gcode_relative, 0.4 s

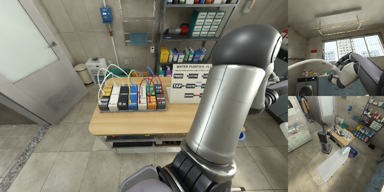R 147 -684 1132, 43 -88 -19, -63 -45 63, 3, tips 15 28 90, 16 48 92, 6 38 53, -8 36 47. Base. Head -28 48. Camera 121 -44 1384, 59 -31 -74, -47 -88 0

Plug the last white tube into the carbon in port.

G91 G1 X-1.2 Y0.8 Z0.6 A0.0 B0.0 C0.0 S0.0
M100 (base) -43.6 90.7 3.2
